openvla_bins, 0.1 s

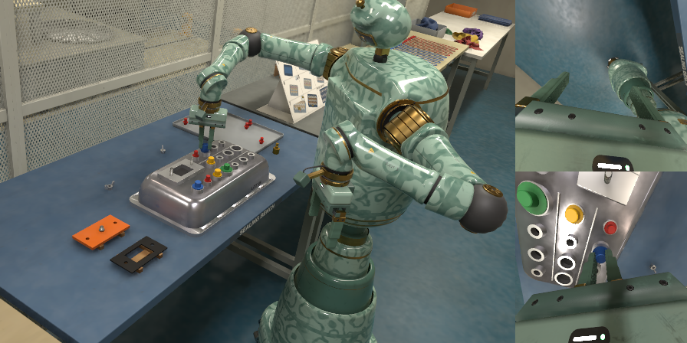R -164 -85 1591, -14 87 48, -99 -12 -8, 16. L 144 122 1130, -15 86 48, -22 -50 84, 110. Base. Camera 839, 15 -86 -48

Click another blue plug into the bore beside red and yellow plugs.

128 129 129 128 128 128 1 128 128 128 128 128 128 255 128 128 128
